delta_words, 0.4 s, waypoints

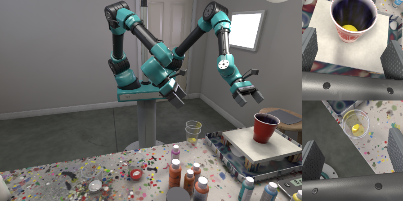R 131 326 706, 68 71 -19, -26 0 -96, 94. L 472 348 735, 30 49 -82, -94 1 -34, 94. Camera 571, 0 42 91, 100 1 0

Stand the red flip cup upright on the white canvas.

L left 2 up 26 away 4 tipaway 5 tipleft 2
